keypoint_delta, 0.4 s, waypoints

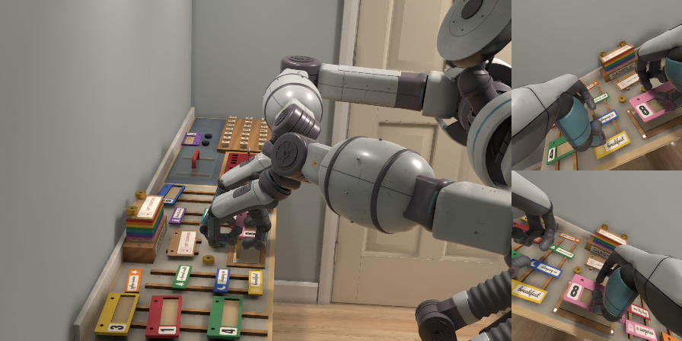R -11 615 1302, 0 99 -15, -100 1 9, 7, tips 24 37 134, 27 74 136, 9 55 79. L -16 596 1152, 0 99 14, 100 0 -5, 15, tips 24 -33 133, 26 -83 135, 8 -54 93. Base. Camera 681, 2 35 94, 100 -4 0

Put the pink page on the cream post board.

R502502500494500500507500498t501509497i501492496m500500500 L500500500505500499496500500t500500500i500500500m500500500 B500500500
